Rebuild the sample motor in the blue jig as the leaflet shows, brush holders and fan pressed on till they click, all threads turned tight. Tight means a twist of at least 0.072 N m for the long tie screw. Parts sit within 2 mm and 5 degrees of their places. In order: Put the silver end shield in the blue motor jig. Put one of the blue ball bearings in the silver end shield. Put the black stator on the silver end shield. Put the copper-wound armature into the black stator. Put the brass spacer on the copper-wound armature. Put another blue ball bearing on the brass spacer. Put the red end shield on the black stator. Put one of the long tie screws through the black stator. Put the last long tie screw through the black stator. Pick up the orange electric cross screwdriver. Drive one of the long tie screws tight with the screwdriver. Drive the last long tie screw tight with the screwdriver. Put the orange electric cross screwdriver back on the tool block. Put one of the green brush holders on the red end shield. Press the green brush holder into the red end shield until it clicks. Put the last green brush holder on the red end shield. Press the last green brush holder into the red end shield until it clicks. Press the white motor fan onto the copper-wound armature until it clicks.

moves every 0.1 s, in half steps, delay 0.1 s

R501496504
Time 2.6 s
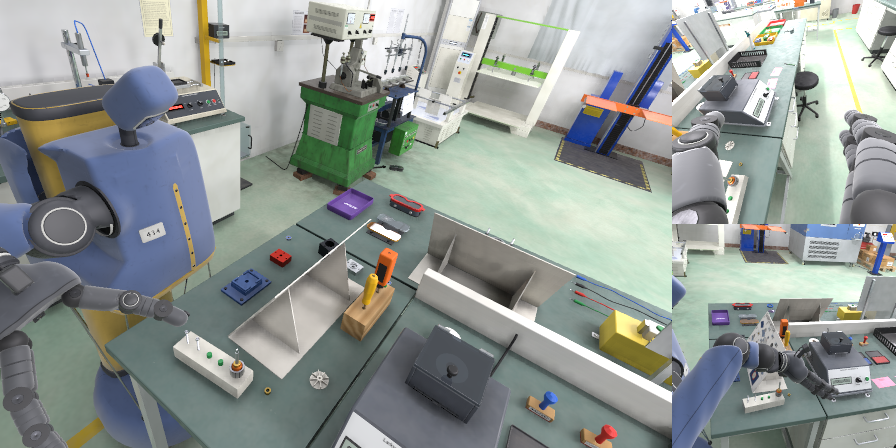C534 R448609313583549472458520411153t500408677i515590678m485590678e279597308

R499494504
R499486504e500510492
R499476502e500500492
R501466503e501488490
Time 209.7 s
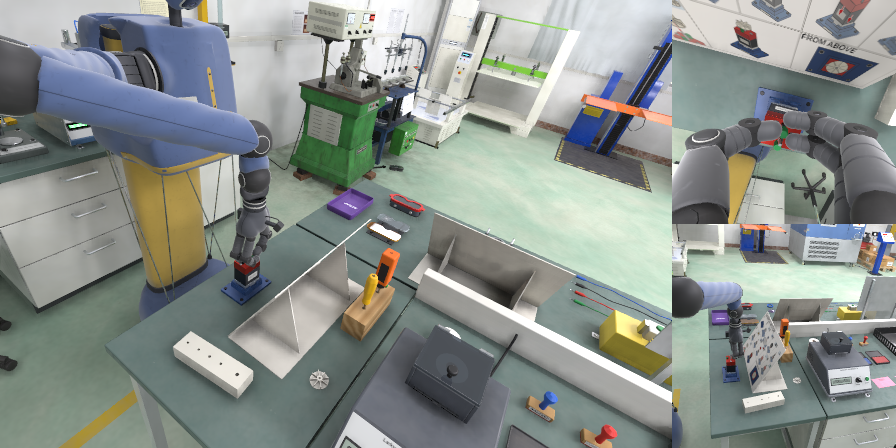C534 R466673445502600500460501408003t500486659i515508659m485513661e375550397

R501500503
R501500503
R499502504
R499504504
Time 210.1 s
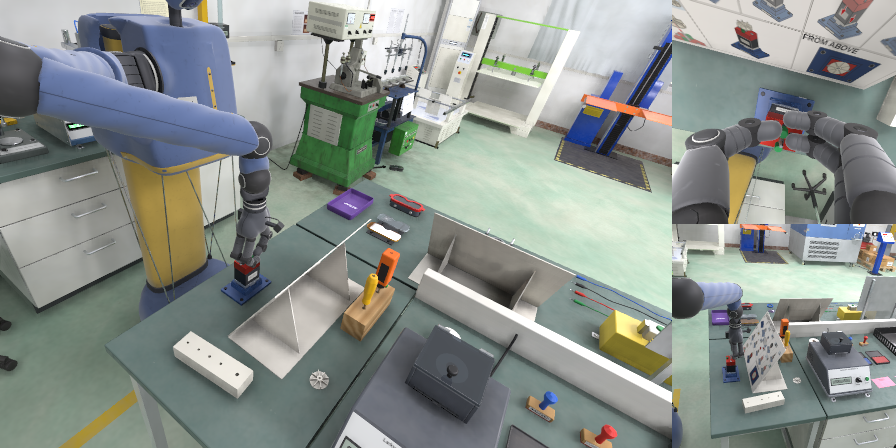C534 R467674445502600500460501408003t500486659i515508659m485513661e376551397

hold
hold
R501498503
hold
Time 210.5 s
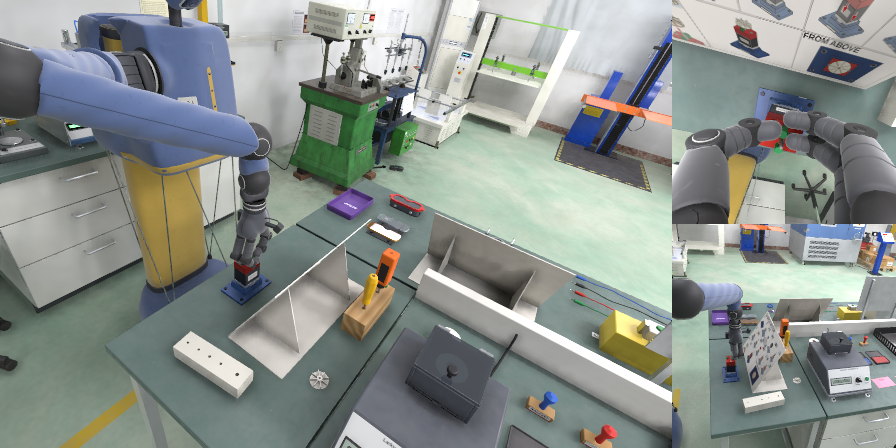C534 R467674445502600500460501408003t500486659i515508659m485513661e376551397

hold
hold
R499502504
R499504504
R499506502
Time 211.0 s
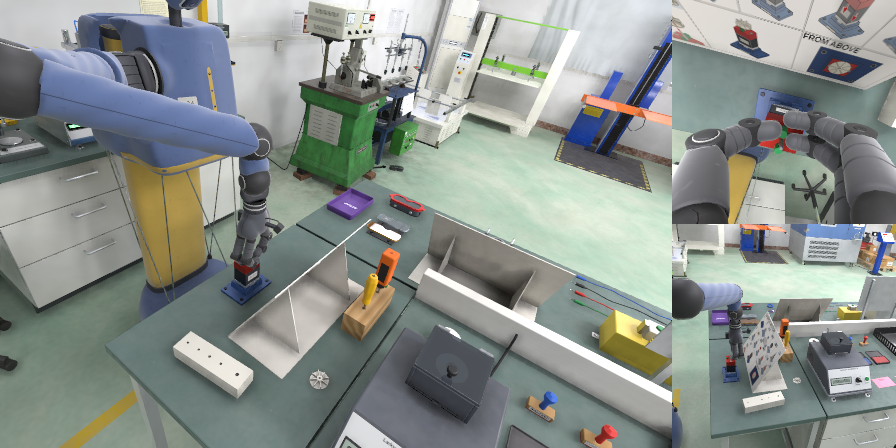C534 R467675445502600500460501408003t500486659i515508659m485513661e376551397

R499506502
R499506502
R499506504
R499504504t500502499m500496498
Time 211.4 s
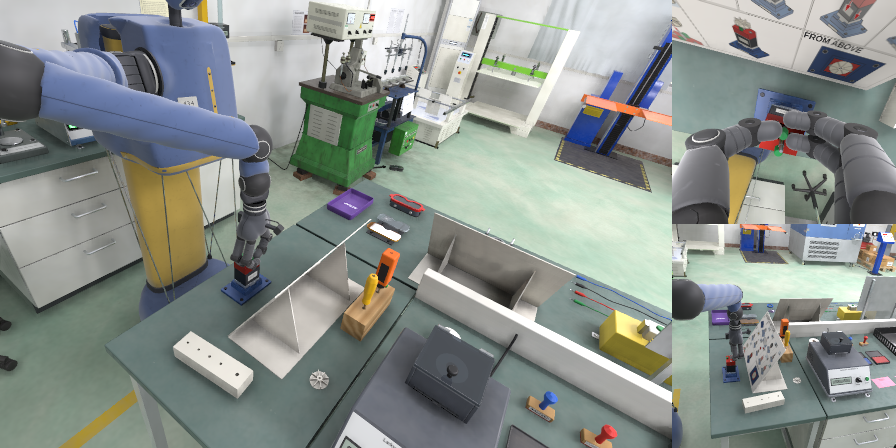C534 R467676444502600500460501408002t500486659i515508659m485513661e376552397

R499504504
hold
hold
hold
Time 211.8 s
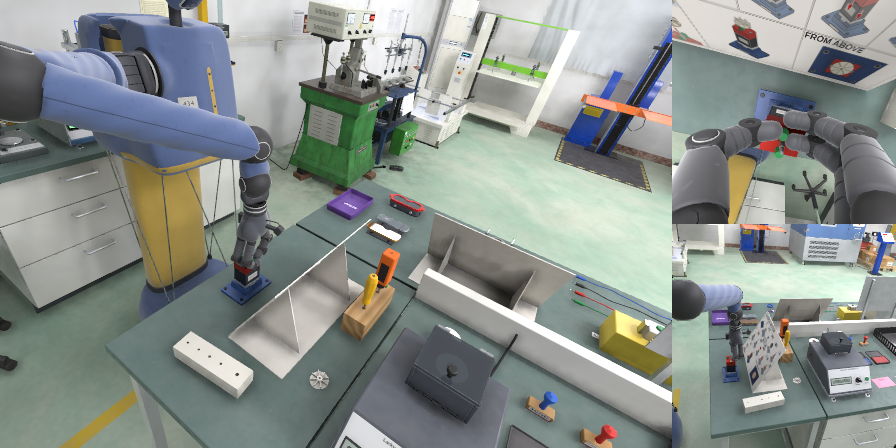C534 R467676445502600500460501408002t500486658i515508659m485513660e376552397

Rt500501499m500498499
R497500503t500501500m500499500
Rt500498500i500502500m500502500
Rt500497500i500503500m500503500
Rt500495500i500505500m500504500
Rt500493501i500509500m500506500
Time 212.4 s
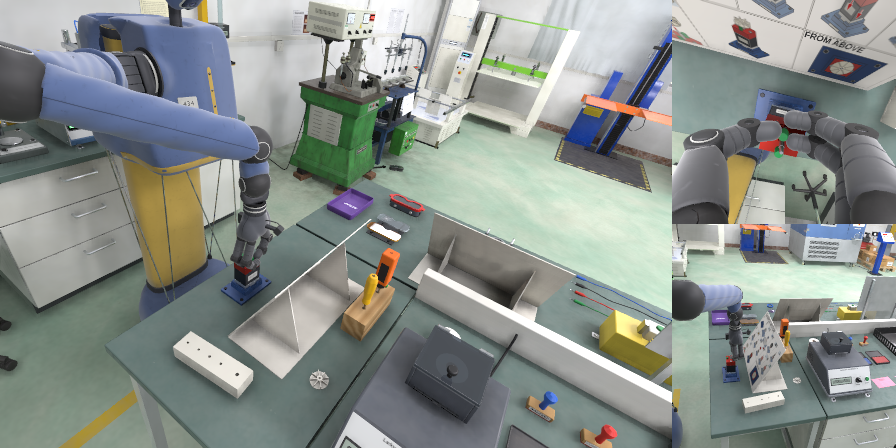C534 R467677445502600500460501408006t500484658i515510659m485515660e376552397

Rt500496500i500508501m500504500
Rt500498500
Ri500503501
hold
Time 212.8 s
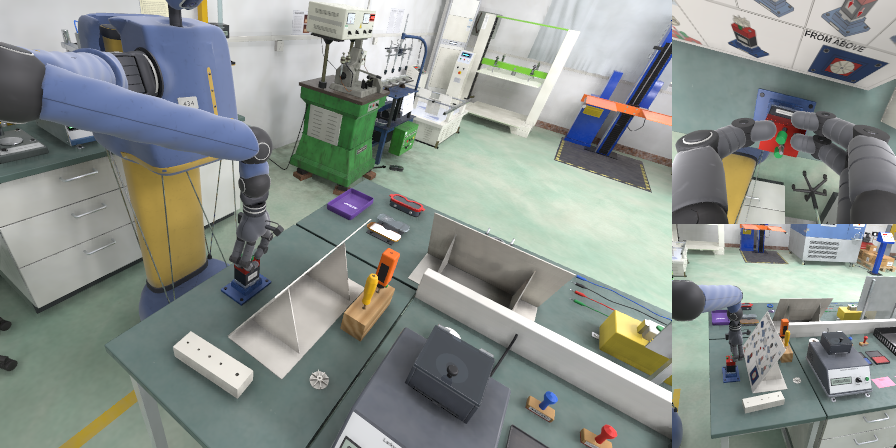C534 R467677445502600500460501408018t500479658i515519660m485519660e376552397

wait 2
R497488503501500503500
R496480505501500504500
hold
R499492504
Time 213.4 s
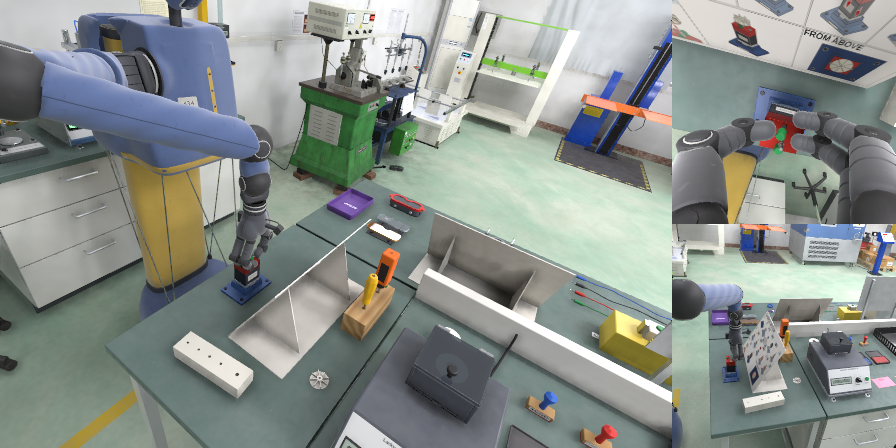C534 R466675445500600500460500408018t500479658i515519660m485519660e377551397

hold
hold
hold
Rt500505500i500495500m500495500
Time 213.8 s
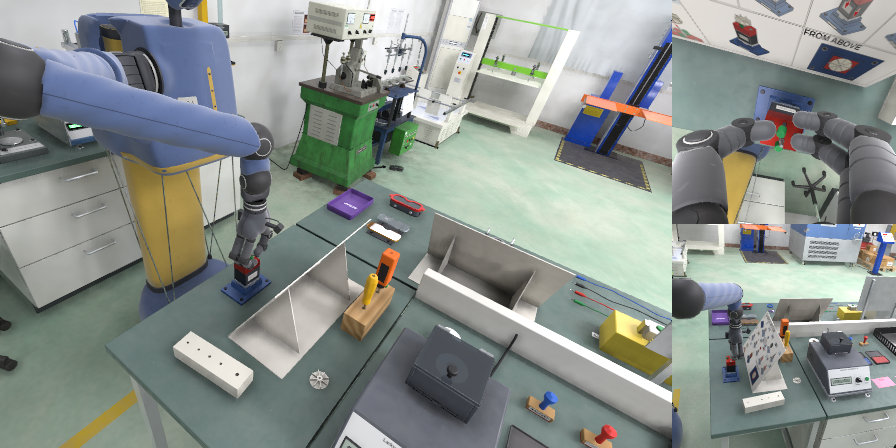C534 R466674445500600500460500408018t500479658i515519660m485519660e377551397

R501498503
Rt500505500i500495500m500495500
Rt500503500i500495500m500495500
R499496502t500503500i500495500m500495500
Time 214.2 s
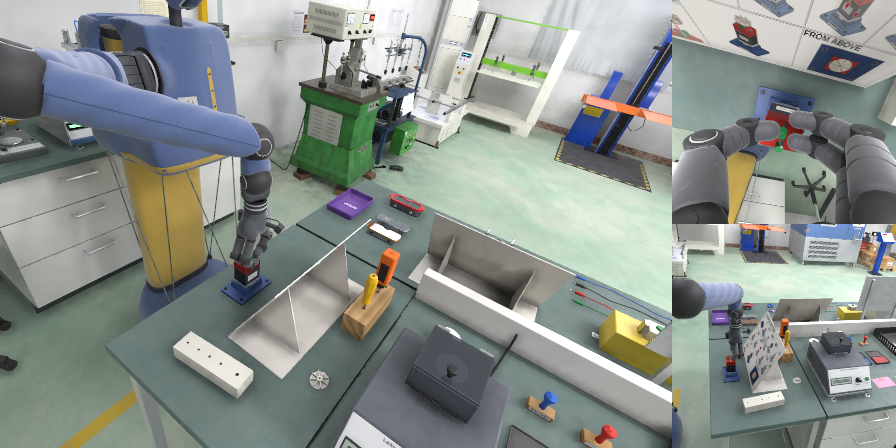C534 R466674445500600500460500408007t500485658i515514660m485514660e377551397

Rt500503500i500495500m500495500
Rt500499500i500495500m500500499
Rt500500499i500500499m500499499
Rt500502499i500499499m500498499
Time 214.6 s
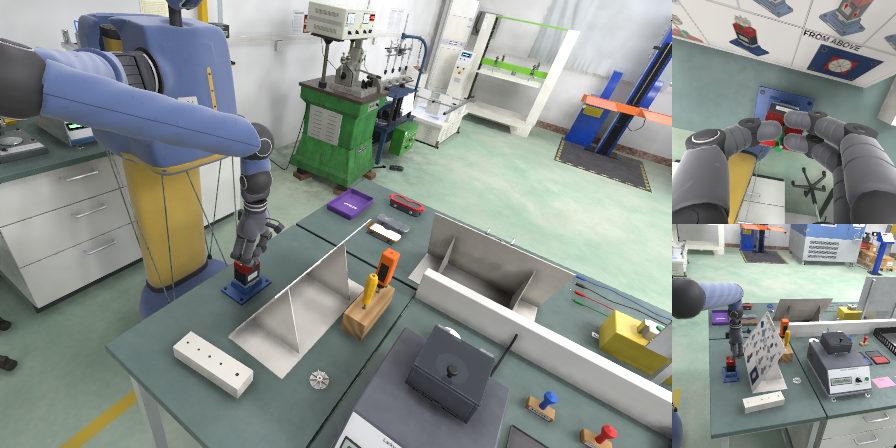C534 R466674445500600500460500408003t500485658i515509660m485511660e377551397

hold
Rt500505501i500497501m500496501
Rt500504501m500497501
Rt500501501i500501501m500500501
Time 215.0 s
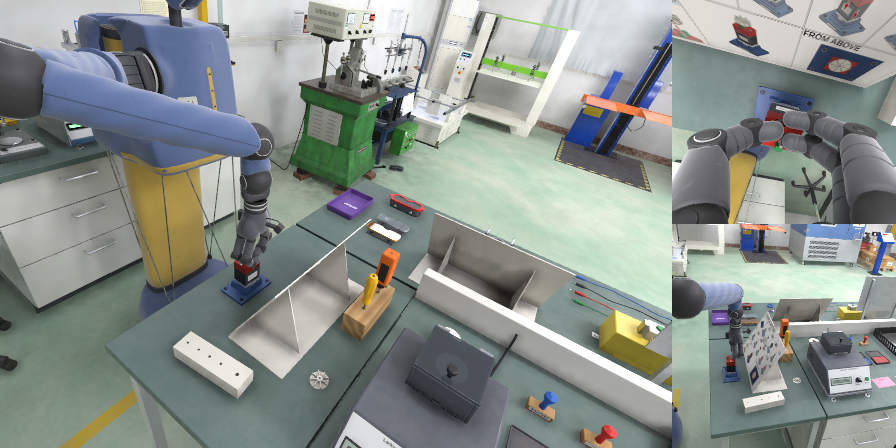C534 R466674445500600500460500408000t500490659i515507660m485508660e377551397

Rt500501499i500498499m500498499
Rt500502499m500497499
Ri500497499
Rm500498499
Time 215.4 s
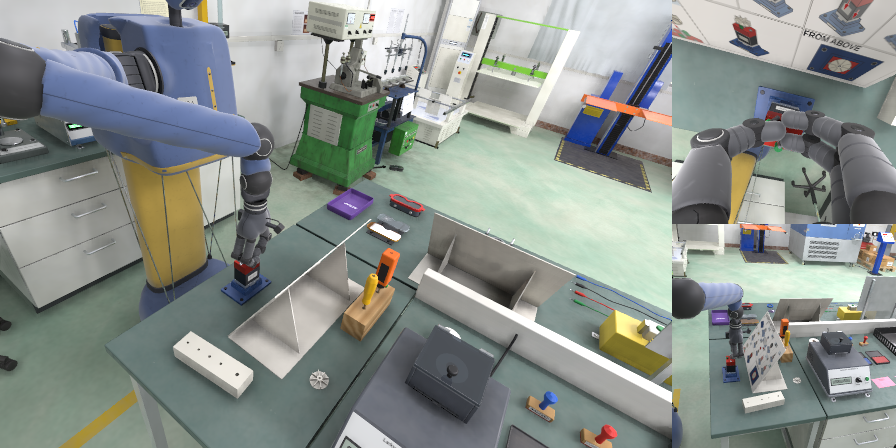C534 R466674445500600500460500408000t500491658i515506660m485507660e377551397

Rt500501499
hold
hold
Rt500501500
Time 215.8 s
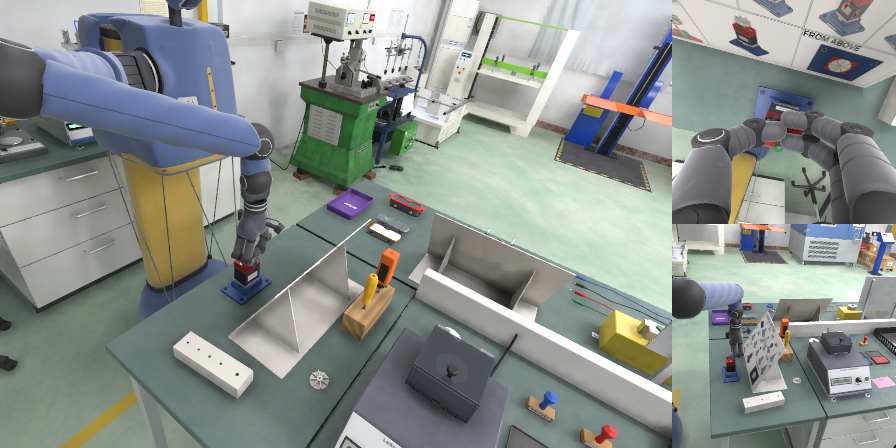C534 R466674445500600500460500408000t500491658i515506659m485506660e377551397

hold
hold
hold
hold
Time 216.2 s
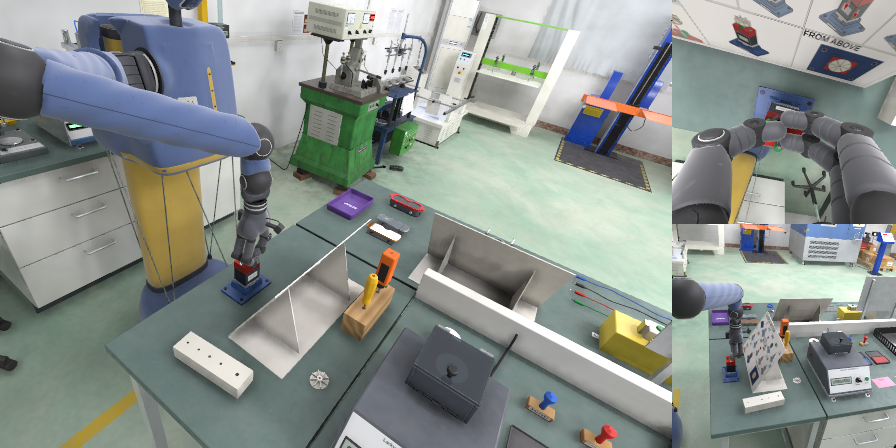C534 R466674445500600500460500408000t500491658i515506660m485506660e377551397

hold
hold
hold
hold
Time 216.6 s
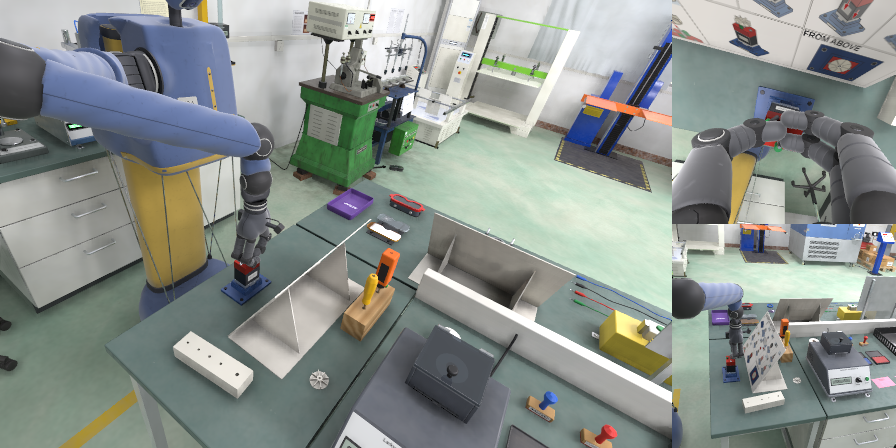C534 R466674445500600500460500408000t500491658i515506660m485506660e377551397

hold
hold
hold
hold
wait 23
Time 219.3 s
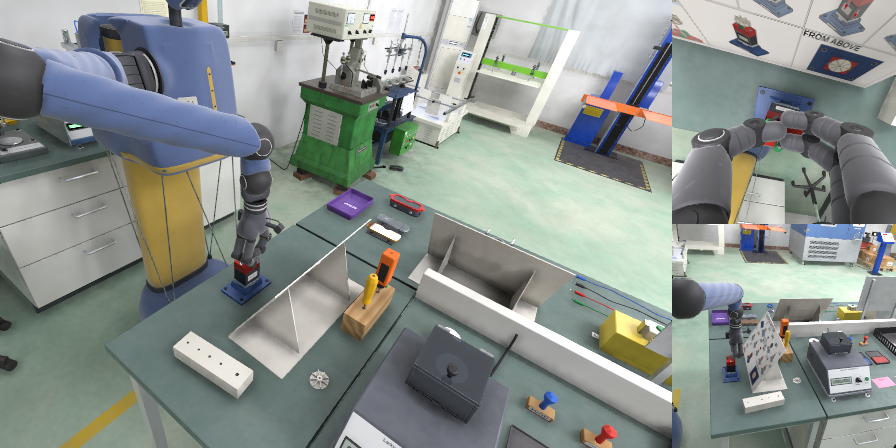C534 R466674445500600500460500408000t500491658i515506660m485506660e377551397

hold
hold
hold
R499480504t500500499i500499500m500500499e497488503
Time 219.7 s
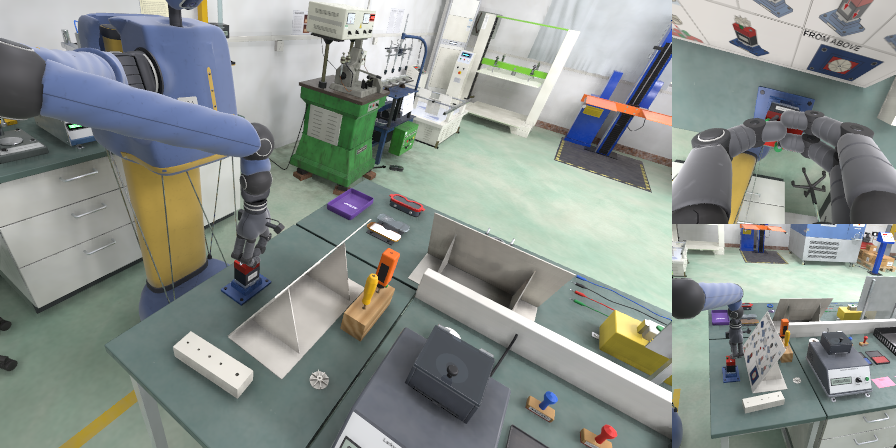C534 R466674445500600500460500408000t500491658i515506660m485506660e377551397

R499464504t500496500i500505500m500504500
R501454503t500489501i500512500m500511500
R499460502t500488501i500514501m500514501
R499472502t500491500
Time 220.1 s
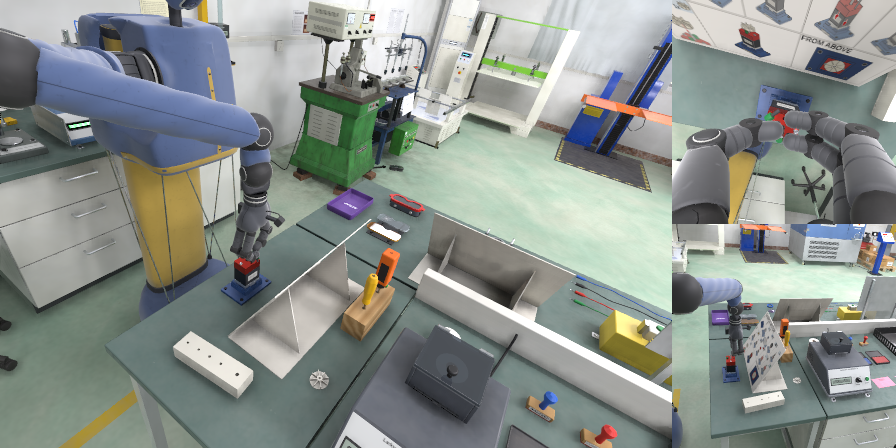C534 R466667445500600500460500408010t500482659i515515660m485515660e375546398

hold
Ri500502500m500502500
hold
R501498504500502500500t500497501i500503500m500502500
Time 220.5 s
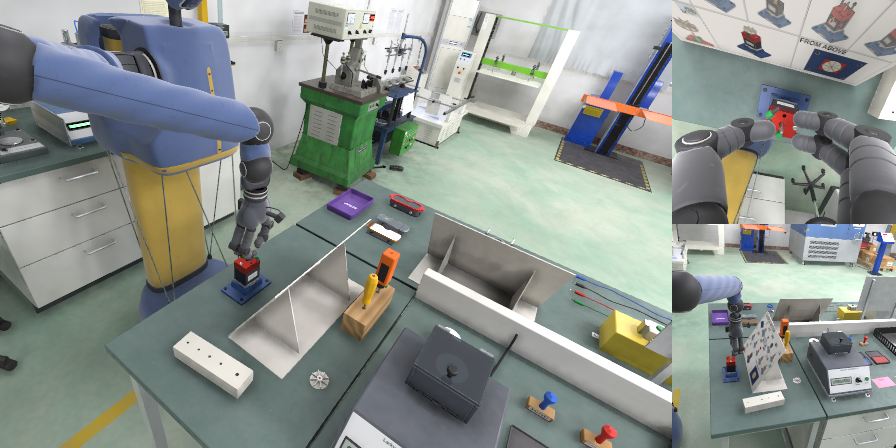C534 R466666445500600500460500408020t500478658i515520660m485521660e375546398

R501496504500514500500t500495501i500506500m500505500
R501496504498528499500t500495500
R502496507497542501500
R504496508499554502500e506498502
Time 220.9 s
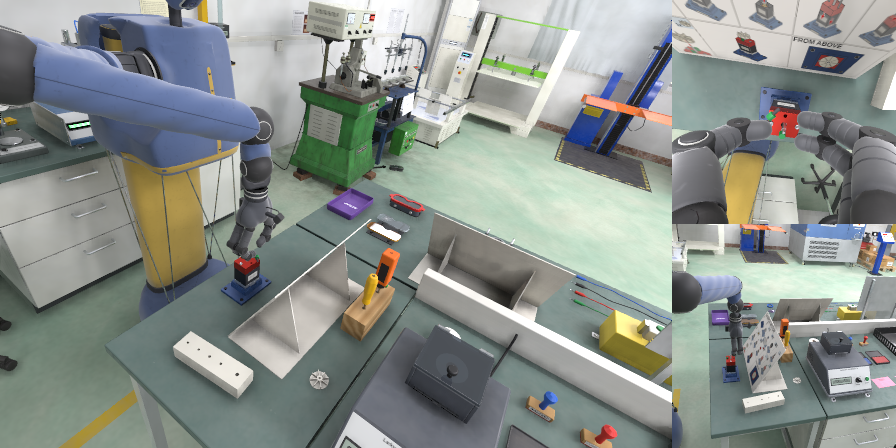C534 R466665445500600500443500417030t500473659i515525661m485525660e375547398

R504494508500562500500e507474511
R504492508500564500500
R503492509498564499500e505492504
R502498507500566500500
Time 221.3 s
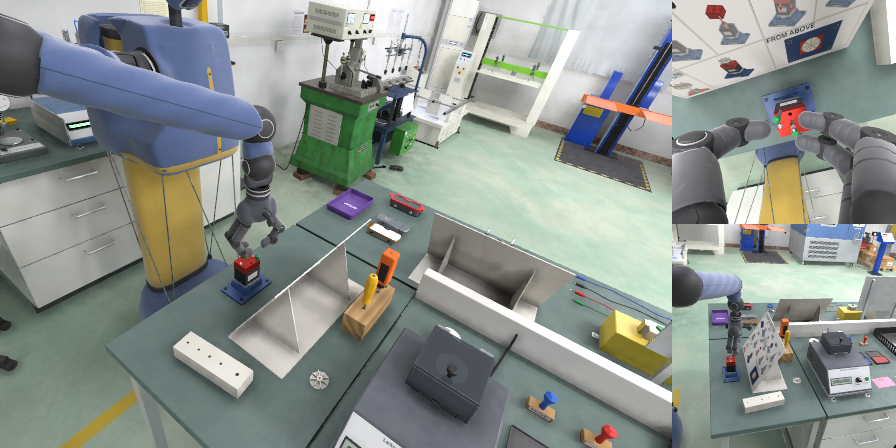C534 R467665446500600500413500451030t500473658i515526661m485525660e377543400

R504496508500566500500
R504498508499566502500
R506496508497564501500e507510498
R505498510498564499500e504508499
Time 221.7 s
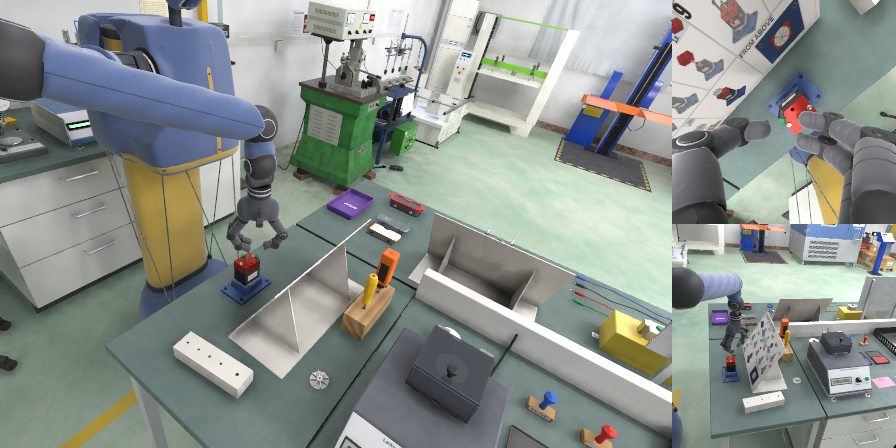C534 R469665447500600500400500498031t500473658i515526661m485525660e378545400

R503500509500564500500e503508499
R503500509500566500500e507494504
R504500508500566500500e510482509
R504502508498564499500
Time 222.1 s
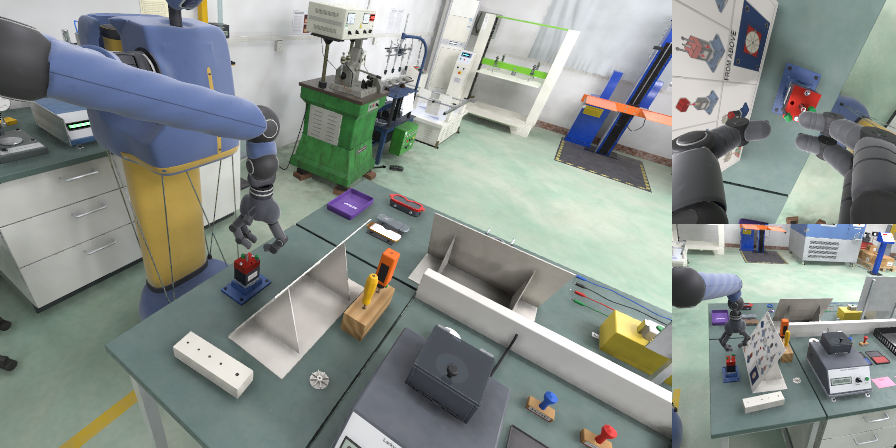C534 R469665448500600500408500539031t500473658i515526661m485525660e379544400

R503502505498564499500
R501504504500566500500e501514496
R501504503500566500500
R501504504500564500500
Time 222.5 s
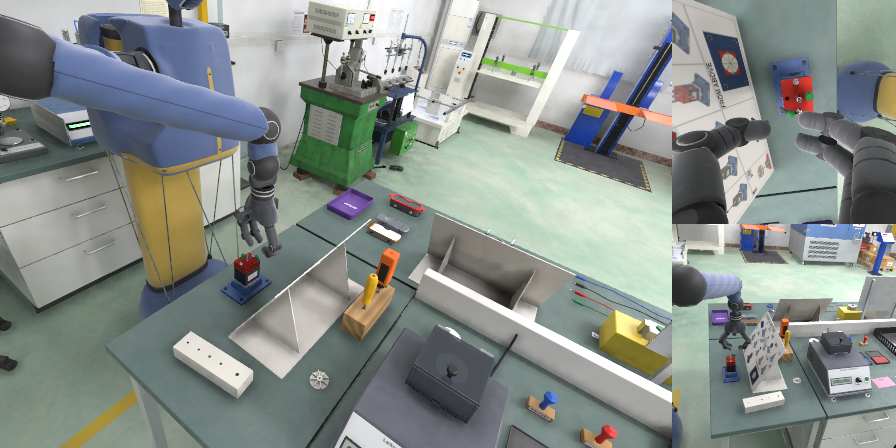C534 R470667449500600500441500580031t500473658i515526661m485525660e381544400

R500504506499564502500
R499504504499564502500
R501504503498560499500e499512496
R499506502498554499500
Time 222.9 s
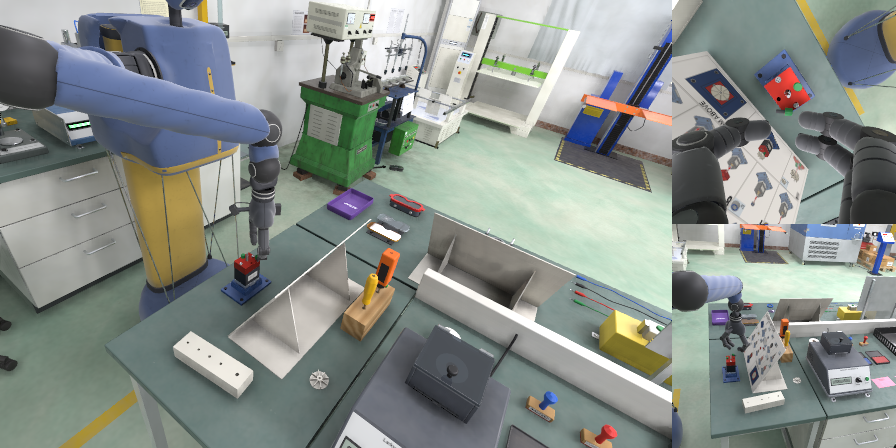C534 R470668449500600500483500598031t500473658i515526661m485525660e381548399

R499522504500534500500
R499536504500512500500
R499528502
hold
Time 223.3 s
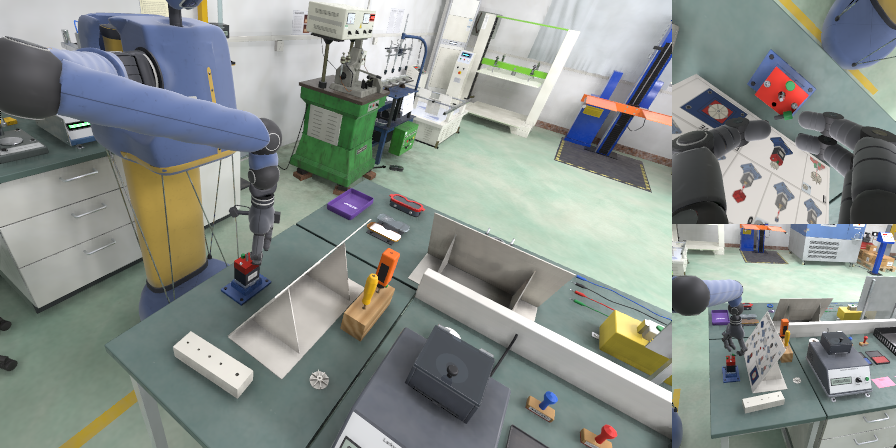C534 R470674449500600500498500600031t500473658i515526661m485525660e382552399

hold
hold
hold
R499502504
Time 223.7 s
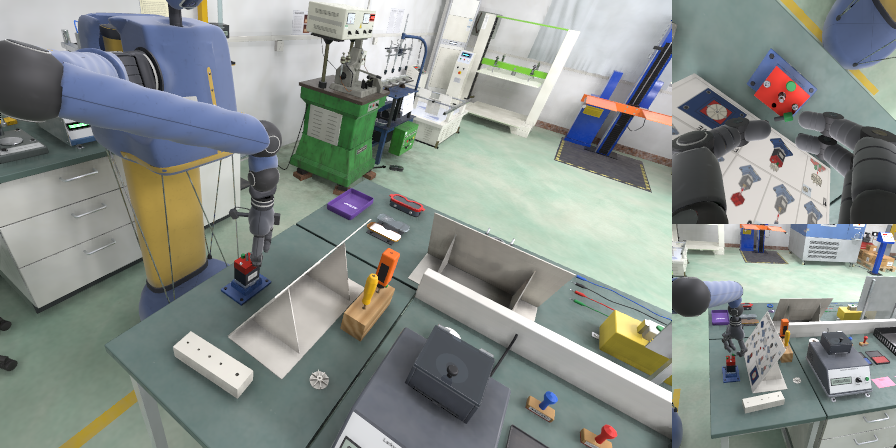C534 R470674449500600500497500600031t500473658i515526661m485525660e382552399

R497508503500498500500
R497510503
R499508502
R499504502
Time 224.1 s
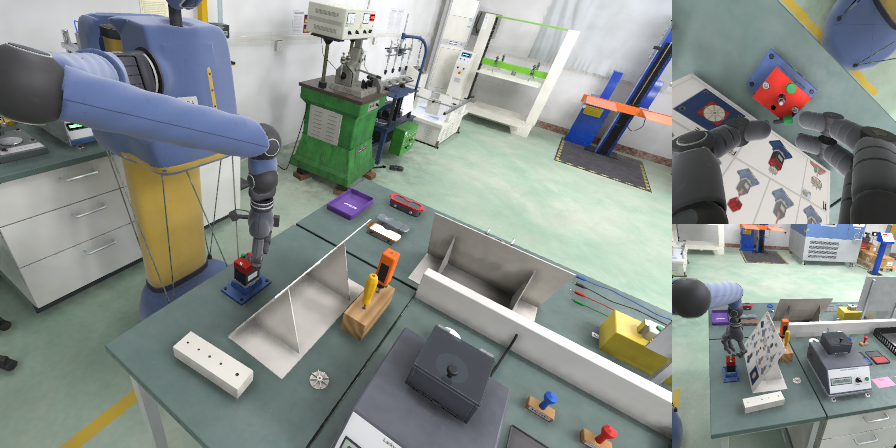C534 R470676449500600500496500600031t500473658i515526661m485525660e382553398

R499502502
hold
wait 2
Rt500507500i500494499m500495499
R499498504
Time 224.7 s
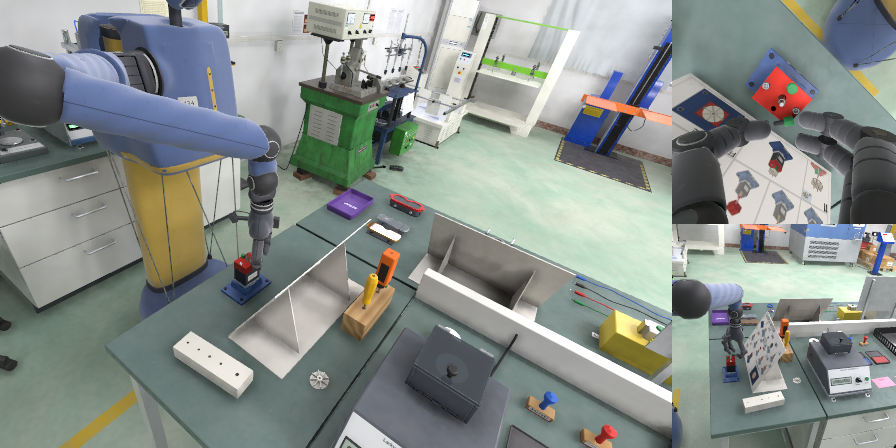C534 R470677449500600500496500600030t500473658i515526661m485525660e383553398

Rm500495500
Rt500503500i500495500m500495500
Ri500495500m500495500
Rt500497500i500500501m500495500
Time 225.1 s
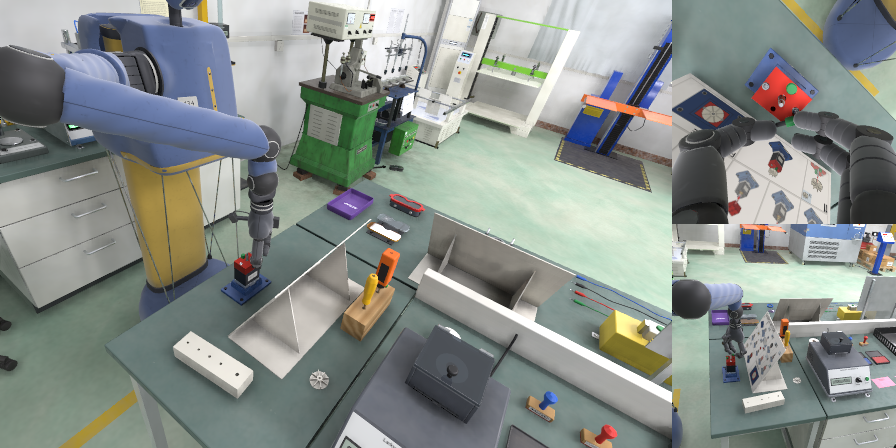C534 R470677449500600500496500600017t500480659i515520660m485519660e383553398

R499498502i500501500m500495500
Rm500495500
Rm500495500
Rm500495500
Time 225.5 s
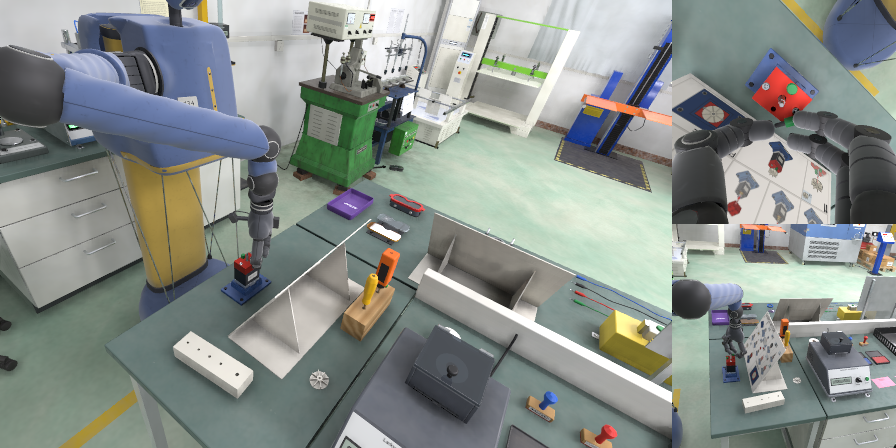C534 R470677449500600500496500600017t500477659i515520660m485513660e382554398

Rm500495500
Rt500502500i500499500m500500499
Rt500504499i500497499m500500499
Rt500505500i500496499m500498500
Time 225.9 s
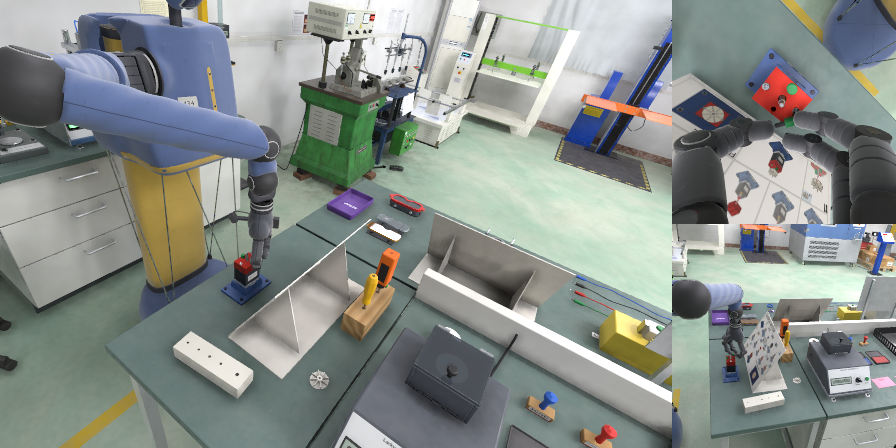C534 R470677449500600500496500600015t500478659i515520660m485509659e382554398

Rt500506500i500495500
Rt500501500i500499500m500501501
Rt500503498i500498498m500501499
hold
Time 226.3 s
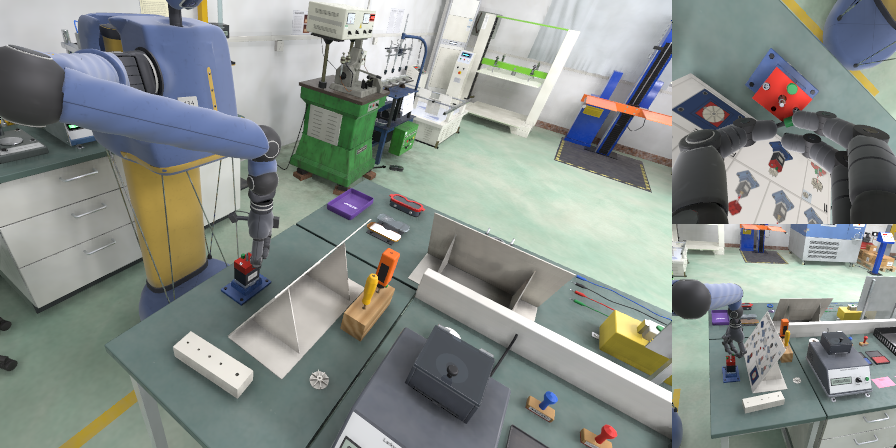C534 R470677449500600500496500600011t500480659i515519661m485508660e382553398

R499490504t500504498i500496498m500498499
R499476504e488488498
R497460501501498498500e481480500
R495448496500496500500e479472502
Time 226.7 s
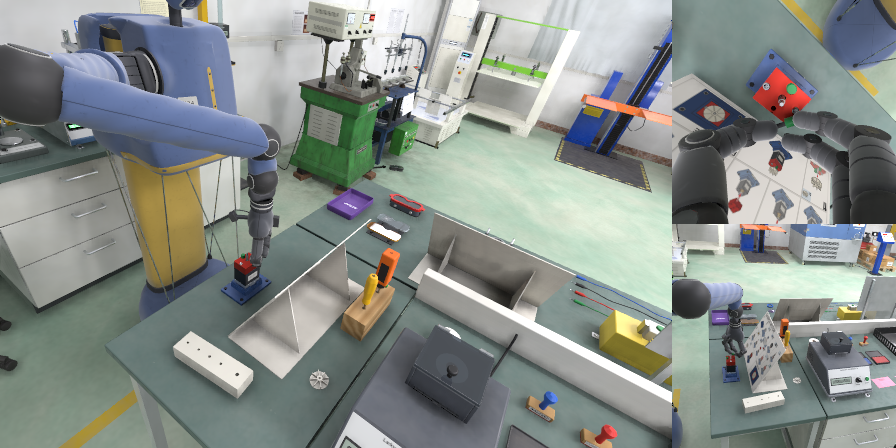C534 R470674449500600500496500600010t500481659i515520660m485507659e381551398

R478450483500494500500
R459462464500492500500
R439486447502490501500
R433510439499488502500e416518480
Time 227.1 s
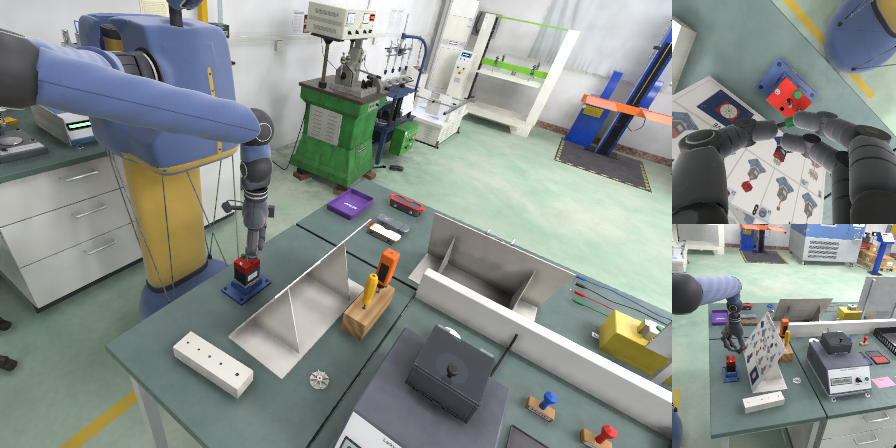C534 R463666443501600500491500600010t500481659i515520660m485507659e368548396

R433534439499488502500e422526482
R438548445499490502500e431532485
R440558450499490502500
R445564454498488499500
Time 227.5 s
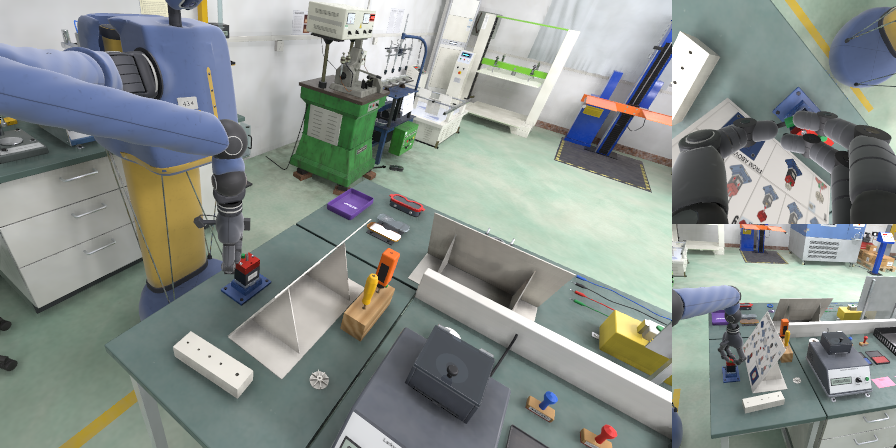C534 R450674430500600501483499599010t500481659i515520660m485507659e353554393

R451572457498488499500
R455578463498490499500i500497499e459548489
R465580472498490499500t500501500e477544493
R480572483498492499500t500504501i500497501m500500501e487534494
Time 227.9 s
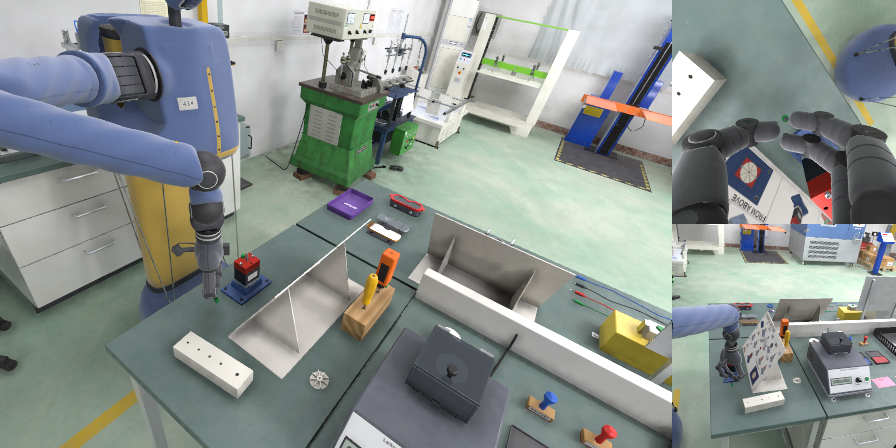C534 R441688422500600500476500597005t500484657i515515659m485507659e346562391

R489544495i500497501
R497512501500498500500t500504501i500496501
Rt500504501i500496501
Rt500504500i500495500
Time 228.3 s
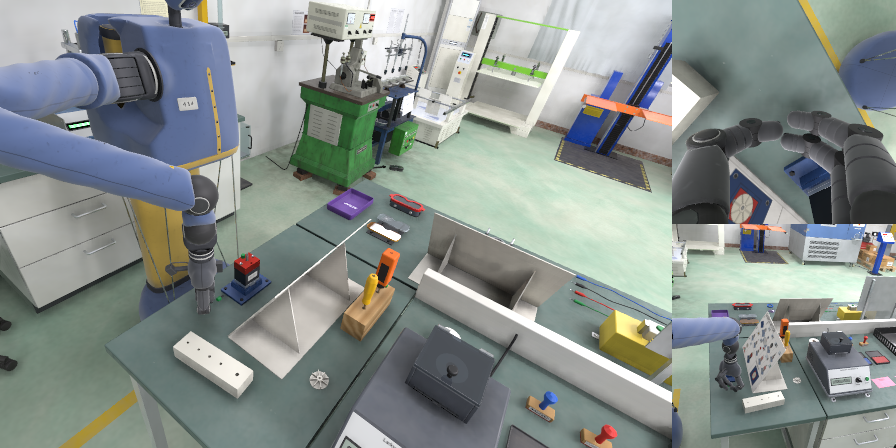C534 R438698419499600500472500596000t500488658i515512660m485507660e345566391

Rt500499500i500499500
R499490502t500499499
R501468504t500495500i500505500m500504501
R502446507t500491500i500509500m500511500
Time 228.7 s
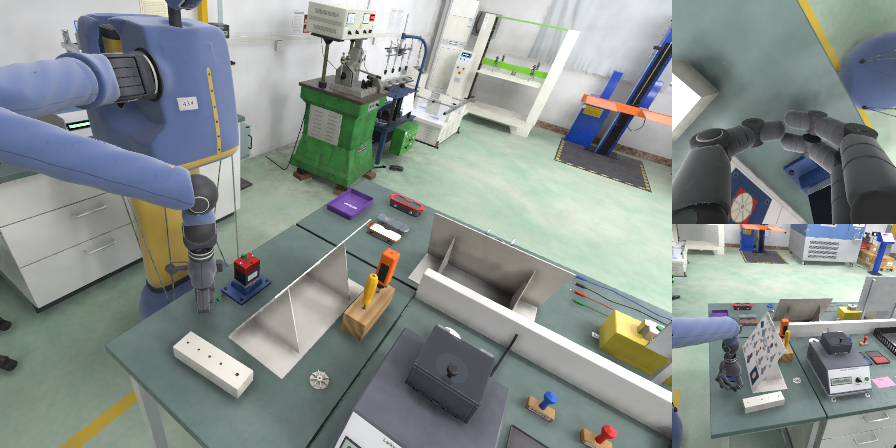C534 R438697419499600500472500596000t500489658i515510660m485507660e344565391

R503434509t500489500i500511500m500514500
R503432509t500491500e492468506
R503432509i500505500
R504434508
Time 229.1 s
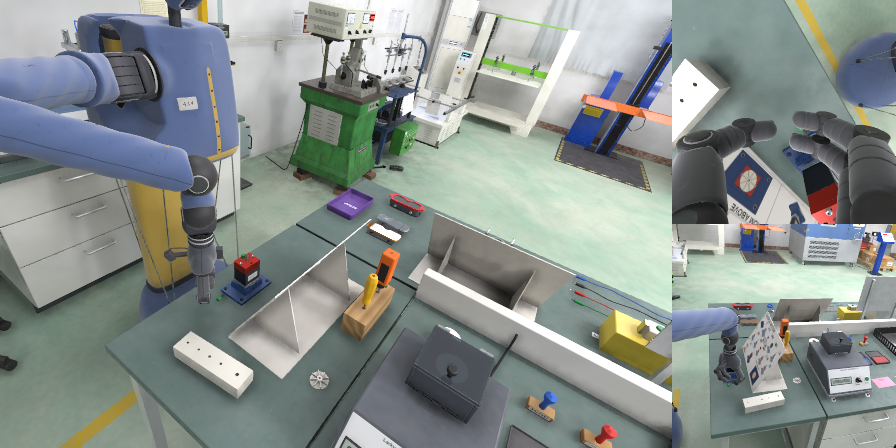C534 R438684420500600500472500596020t500478658i515520660m485520660e342559392

R502442507
R502456507
R502474507
hold
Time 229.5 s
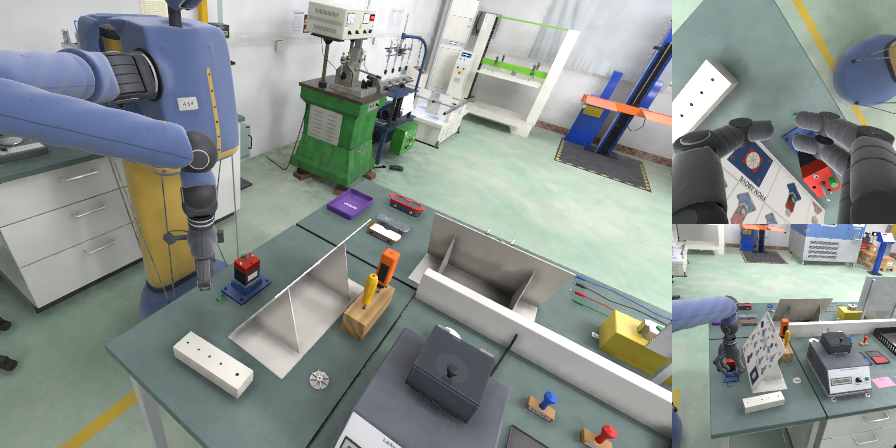C534 R439673421500600500472500596023t500476658i515522660m485521660e341555393

R499498502
hold
hold
R503516509
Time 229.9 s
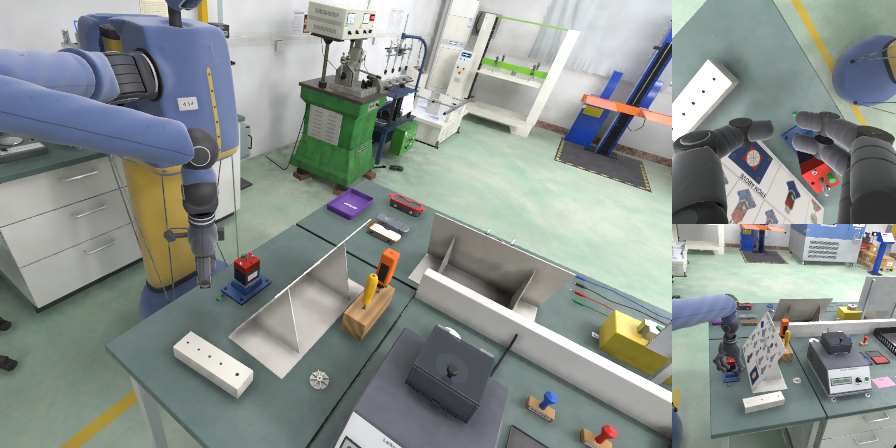C534 R439673421499600500472500596023t500476658i515522660m485521660e341555393

R507536517
R510548520e528518496
R512550521
R510550522
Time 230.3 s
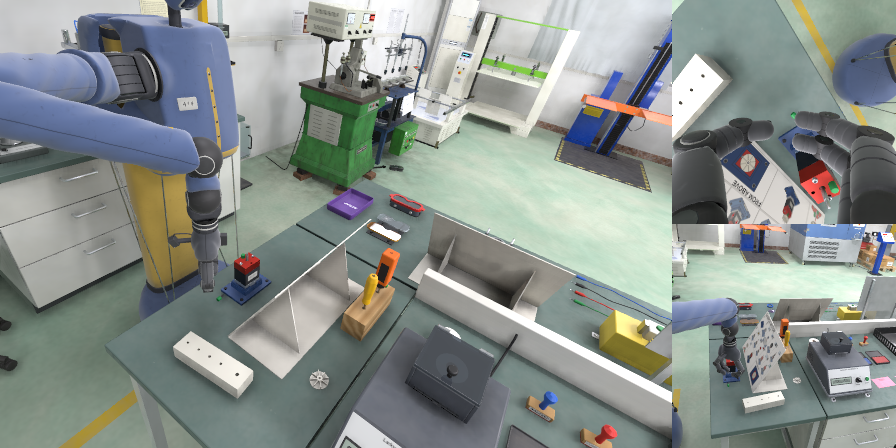C534 R441681424499600500472499596023t500476658i515522660m485521660e347558392

R510548522
R509540518
R507532517
R503516511
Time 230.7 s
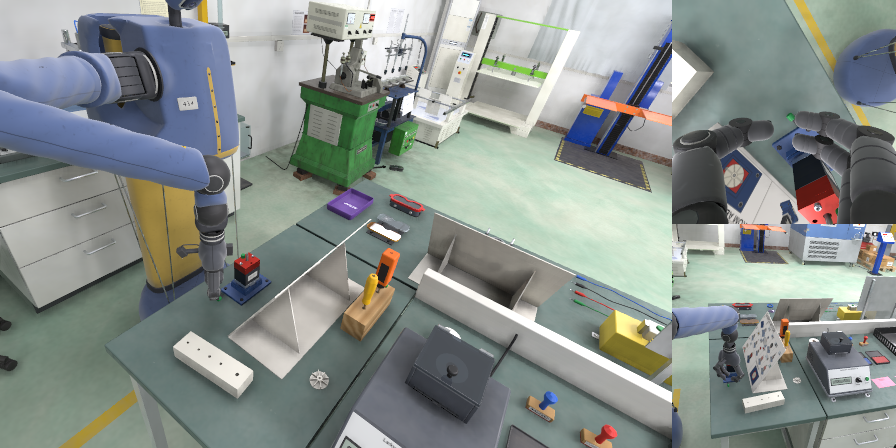C534 R443691428499600500472499596023t500476658i515522660m485521660e352563391

R500504506
hold
hold
R499500502500486500500t500502500e500498500
